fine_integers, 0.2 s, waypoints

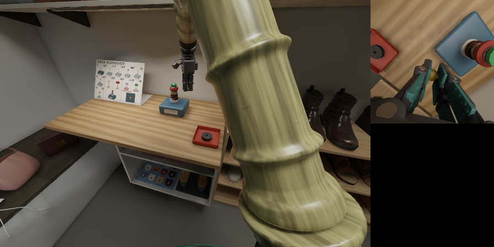R 796 -390 205, 0 -1 -100, 97 -24 0, 13. Head -27 36. Camera 128 -40 502, 72 -36 -59, -45 -89 0
79602,-38967,20536,24717,19300,-34,1334,-4646,6285

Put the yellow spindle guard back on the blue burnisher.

83910,-37571,23603,24465,19624,-32,0,-4642,6287
